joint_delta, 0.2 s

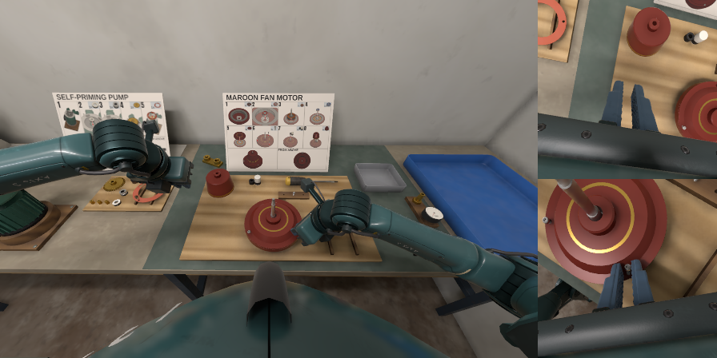R joints 37 41 -60 127 -138 79 27, 387 -80 871, 34 32 -88, 70 -72 0, 13. L joints 83 61 -84 128 -118 80 67, 449 222 986, 47 -1 -88, -2 -100 0, 13. Torso joints 406. Base. Head 0 45. Camera 111 0 1337, 71 0 -70, 0 -100 0

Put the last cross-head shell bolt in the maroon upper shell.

R527494517514530536512500 B500500500
